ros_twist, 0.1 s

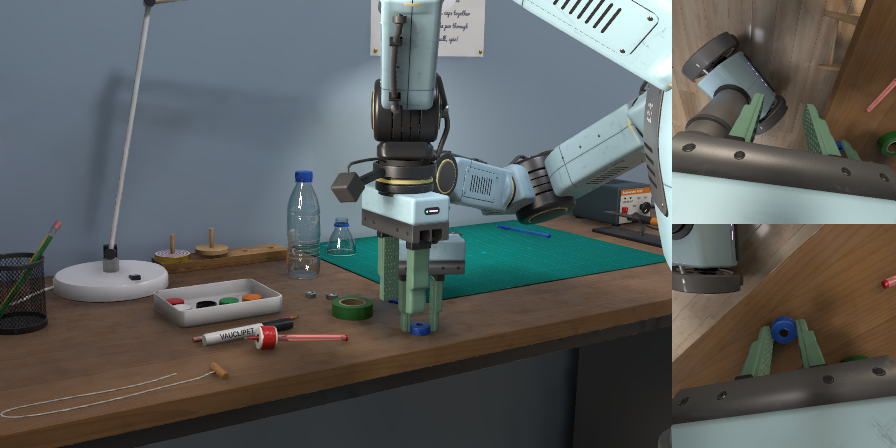R 374 -170 17, 0 0 -100, 94 34 0, 29. L 363 45 115, -1 0 -100, 66 -75 0, 47. Camera 209 965 382, 24 -95 -20, -97 -25 1

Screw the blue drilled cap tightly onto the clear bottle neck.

right_twist: {linear: {x: 0.002, y: 0.007, z: -0.007}, angular: {x: 0.00, y: 0.00, z: 0.00}}
right_gripper: {position: 0.025}
left_twist: {linear: {x: 0.000, y: 0.000, z: 0.000}, angular: {x: 0.00, y: 0.00, z: 0.00}}
left_gripper: {position: 0.047}
